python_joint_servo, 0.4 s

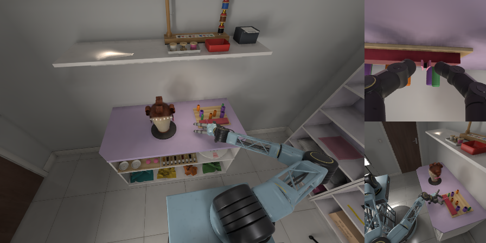R joints 79 101 68 126 -164 52 -16, 727 -151 46, 80 0 -60, 0 100 0, 28, tips 0 -27 176, 30 125 157, 0 24 178, -30 123 159. Torso joints 548. Base. Camera 18 191 938, 66 -10 -74, -15 -99 0
arm.servo_j([1.387, 1.760, 1.179, 2.192, -2.863, 0.905, -0.274])
arm.gripper.move(0.028)
arm.move_thumb(0.000, -0.027, 0.176)
arm.move_index(0.030, 0.125, 0.157)
arm.move_middle(0.000, 0.024, 0.178)
arm.move_ring(-0.030, 0.123, 0.159)
torso.move(0.548)
base.move(0.000, 0.000, 0.000)

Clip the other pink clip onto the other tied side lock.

arm.servo_j([1.389, 1.783, 1.185, 2.186, -2.864, 0.911, -0.295])
arm.gripper.move(0.021)
arm.move_thumb(0.000, -0.022, 0.176)
arm.move_middle(0.000, 0.020, 0.178)
arm.move_ring(-0.030, 0.125, 0.156)
